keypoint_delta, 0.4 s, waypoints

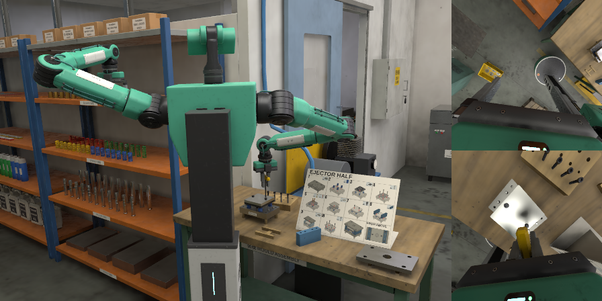R 176 587 1842, 0 100 1, 96 0 27, 15. L -525 131 1786, 0 100 0, 100 0 -10, 110. Base. Camera 773, -1 22 98, 100 4 0

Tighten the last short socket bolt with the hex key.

R499499500526501490472501509 L499500500501500500501500500 B500500500
